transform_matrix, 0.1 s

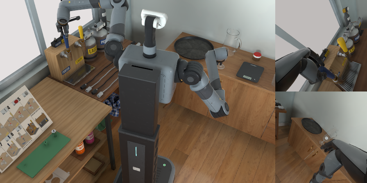R 511 -325 211, 0 0 -100, 100 0 0, 96, tips 17 -13 122, 29 106 123, 6 107 125, -18 107 121. L 309 654 399, -1 1 -100, -65 -76 0, 19, tips 17 -28 123, 25 -63 125, 6 -64 125, -13 -42 57. Base. Camera -1064 -321 1395, 69 24 -68, 32 -95 -1
right matrix: -0.001 1.000 0.000 0.511 1.000 0.001 0.002 -0.325 0.002 0.000 -1.000 0.211; gripper: 0.096; thumb: 0.017 -0.013 0.122; index: 0.029 0.106 0.123; middle: 0.006 0.107 0.125; ring: -0.018 0.107 0.121
left matrix: 0.756 -0.654 -0.014 0.309 -0.654 -0.756 0.012 0.654 -0.019 0.001 -1.000 0.399; gripper: 0.019; thumb: 0.017 -0.028 0.123; index: 0.025 -0.063 0.125; middle: 0.006 -0.064 0.125; ring: -0.013 -0.042 0.057
base: 0.000 0.000 0.000

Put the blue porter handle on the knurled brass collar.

right matrix: 0.000 1.000 0.000 0.512 1.000 0.000 0.000 -0.324 0.000 0.000 -1.000 0.212
left matrix: 0.388 -0.922 0.000 0.310 -0.922 -0.388 0.015 0.654 -0.014 -0.005 -1.000 0.397; gripper: 0.004; thumb: 0.019 -0.048 0.117; index: 0.024 -0.052 0.121; middle: 0.006 -0.053 0.120; ring: -0.013 -0.041 0.058
